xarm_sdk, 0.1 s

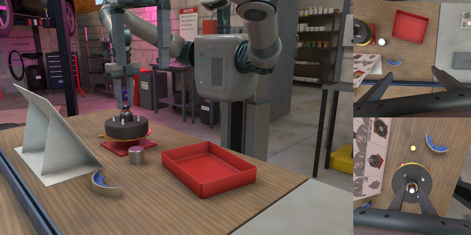R 549 -43 173, 0 -1 -100, -99 -13 0, 40. L 709 380 378, 0 0 -100, -24 97 0, 128. Camera 1043 963 437, -57 -77 -28, -80 60 -2
right.set_servo_cartesian([548.8, -43.1, 172.9, -179.9, -0.3, -82.3])
right.set_gripper_position(266)
left.set_servo_cartesian([708.7, 379.9, 378.0, -179.8, 0.0, -166.1])
left.set_gripper_position(850)

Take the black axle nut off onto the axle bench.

right.set_servo_cartesian([549.1, -43.2, 173.1, -180.0, -0.3, -83.3])
left.set_servo_cartesian([709.0, 379.5, 377.9, -179.8, 0.0, -166.1])
